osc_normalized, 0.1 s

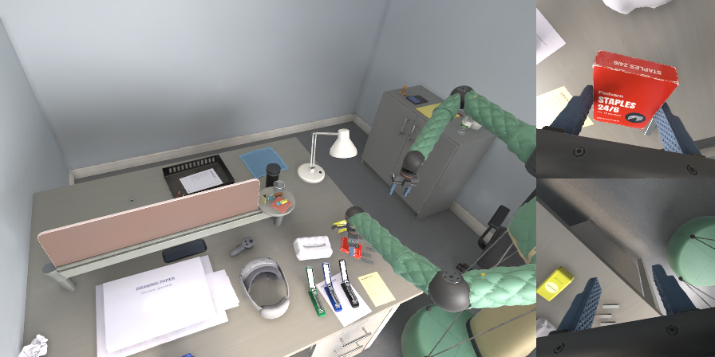R 518 -398 222, 1 0 -100, -100 4 -1, 62. L 749 -148 84, -17 3 -99, -21 -98 0, 70. Base. Camera 1188 807 1345, -1 -74 -68, -100 -5 7

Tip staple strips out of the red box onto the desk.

[0.000, 0.000, 0.000, 0.000, 0.000, 0.000, -0.12, -0.052, 0.084, 0.076, -0.008, 0.037, 0.114, -0.18, 0.000, 0.000, 0.000]
